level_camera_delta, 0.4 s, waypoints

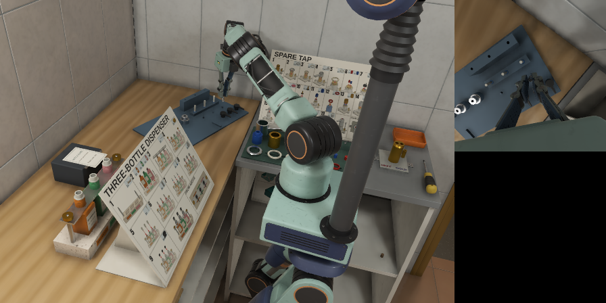R 36 787 1560, -8 99 14, 83 -1 55, 11. Base. Camera 1722, 4 57 82, 100 -7 0

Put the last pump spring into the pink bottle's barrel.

R411468392499481501489 B500500500
